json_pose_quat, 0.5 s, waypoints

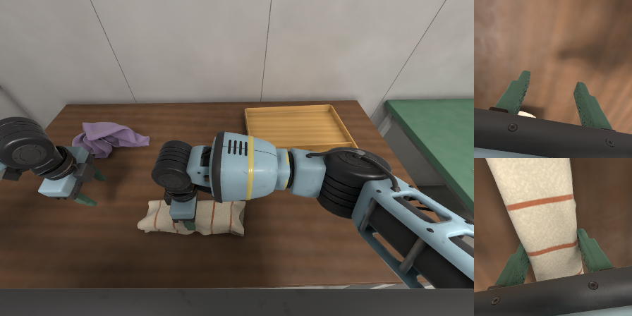R 397 118 54, 0 1 -100, -100 -3 0, 60. L 443 373 98, 14 -1 -99, 99 0 14, 60. Base. Head 0 50. Camera 165 0 560, 64 0 -77, 0 -100 0
{"right": {"position": [0.397, 0.118, 0.054], "rotation": [0.004, -0.716, 0.698, 0.005], "gripper": 0.060}, "left": {"position": [0.443, 0.373, 0.098], "rotation": [0.053, 0.707, 0.704, 0.047], "gripper": 0.060}, "base": [0.000, 0.000, 0.000], "head": [0.001, 0.873]}

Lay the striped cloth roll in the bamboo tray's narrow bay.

{"right": {"position": [0.454, 0.033, 0.102], "rotation": [0.007, -0.715, 0.699, -0.001], "gripper": 0.056}, "left": {"position": [0.448, 0.354, 0.099], "rotation": [0.142, 0.707, 0.682, 0.120]}}
